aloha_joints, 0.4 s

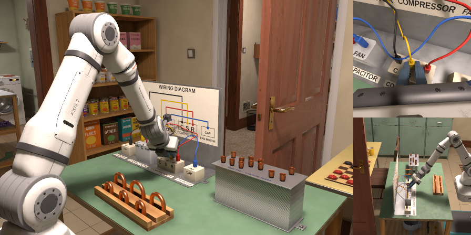R joints -16 28 120 153 15 -160, 639 195 886, 66 32 -68, 43 -90 0, 11. Torso joints 423. Base. Camera -118 -631 1296, 67 70 -23, 72 -69 -1
[-0.280, 0.481, 2.090, 2.666, 0.269, -2.797, 0.10, 0.423, 0.000, 0.000, 0.000]

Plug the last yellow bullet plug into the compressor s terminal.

[-0.281, 0.475, 2.090, 2.648, 0.259, -2.778, 0.24, 0.423, 0.000, 0.000, 0.000]
